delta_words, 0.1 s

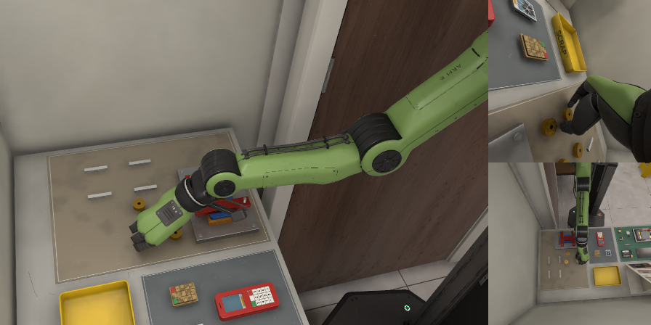R -93 869 561, -35 88 32, -67 0 -74, 20, tips 15 22 124, 15 70 125, 6 44 74, -10 41 66. Base. Camera 1706, 8 74 66, 99 -11 0

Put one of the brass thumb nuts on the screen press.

R down 2 tipaway 0 close 6t500504500i500495500m500500500r500500500 B500500500
